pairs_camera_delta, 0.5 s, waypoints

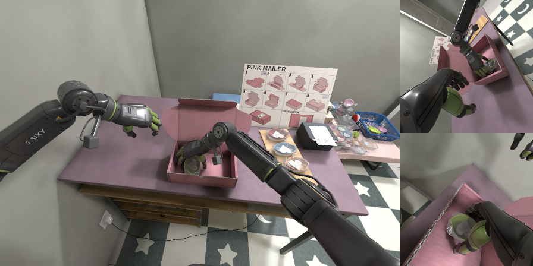R -32 132 720, -4 69 72, -100 -9 3, 87, tips 15 -4 124, 21 97 126, 4 97 125, -13 98 122, -27 95 107. L -184 0 582, -8 42 91, -97 16 -16, 50, tips 15 -14 124, 21 -79 126, 4 -79 125, -13 -80 122, -28 -82 109. Base. Head 3 46. Camera 1430, 1 -70 -71

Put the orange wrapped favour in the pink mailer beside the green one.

R: position x=+15 y=-42 z=-47 grip=+1 thumb thumb_x=+0 thumb_y=+0 thumb_z=+0 index index_x=+0 index_y=+0 index_z=+0 middle middle_x=+0 middle_y=+0 middle_z=+0 ring ring_x=+0 ring_y=+0 ring_z=+0 little little_x=+0 little_y=+2 little_z=-1 | L: position x=+0 y=+0 z=+0 rotation rx=+0.0 ry=+0.0 rz=+0.0 grip=+1 thumb thumb_x=+0 thumb_y=+0 thumb_z=+0 index index_x=+0 index_y=-1 index_z=+0 middle middle_x=+0 middle_y=-1 middle_z=+0 ring ring_x=+0 ring_y=+1 ring_z=+0 little little_x=+0 little_y=+0 little_z=+0 | base forward=+0 left=+0 turn_left=+0.0
